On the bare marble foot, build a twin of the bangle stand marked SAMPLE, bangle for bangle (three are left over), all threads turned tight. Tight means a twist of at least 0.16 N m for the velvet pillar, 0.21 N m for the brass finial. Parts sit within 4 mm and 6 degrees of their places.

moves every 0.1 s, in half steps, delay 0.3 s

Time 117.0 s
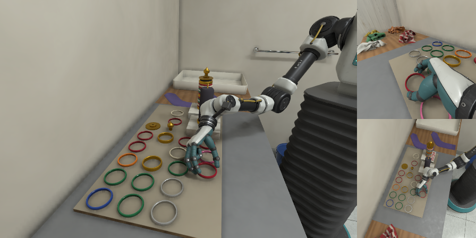C527 R525598360526572435411491455063t516507624i524582625m506586625r490541562l479540556e608568434

R498370492500516500500
R498370500500520500500
R501372516500528500500
R506384542500534502500
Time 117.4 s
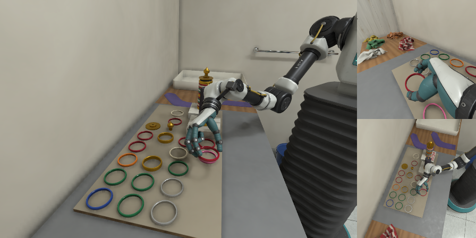C527 R525580360522572434409491460062t516507624i524582625m506586625r490541563l478539556e608568432

R511404572500538500500
R517426597500538500500
R520446613500538500500
R522458619500534500500
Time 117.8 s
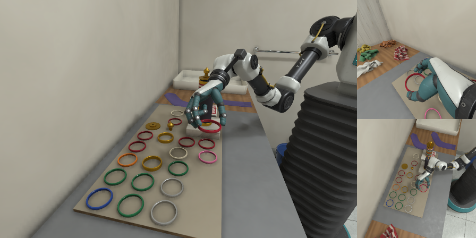C527 R524556362510572431403490476062t516507624i524582625m506586625r490541563l478539556e607565427

R524468621500532500500
R526472621502532500500
R526476623502532500500
R526478623502532500500
